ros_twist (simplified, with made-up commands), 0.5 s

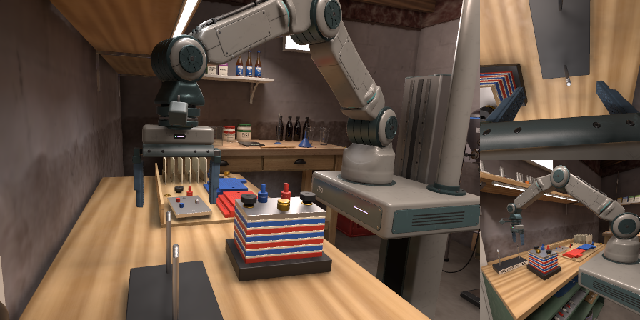R 639 249 1025, 1 1 -100, 100 0 1, 110. Base. Camera 680 757 1180, -28 -95 -17, -96 27 4

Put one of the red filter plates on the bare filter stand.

twist: {linear: {x: -0.106, y: -0.239, z: -0.034}, angular: {x: 0.00, y: 0.00, z: 0.00}}
gripper: {position: 0.110}
cmd_vel: {linear: {x: 0.000, y: 0.000}, angular: {z: 0.000}}
